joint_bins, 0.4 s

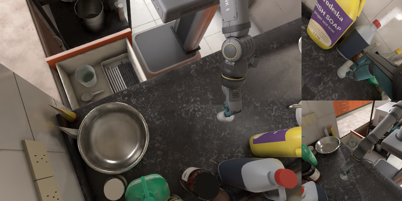R joints -79 45 4 76 -26 18 30, 163 612 331, 3 10 -99, 30 95 11, 0, tips 12 35 104, 14 46 105, 5 37 57. Torso joints 520. Camera 472 628 950, -15 -22 -96, -91 42 5

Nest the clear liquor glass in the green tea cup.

128 128 128 127 128 128 128 0 128 128 128 128 128 128 128 128 126 128
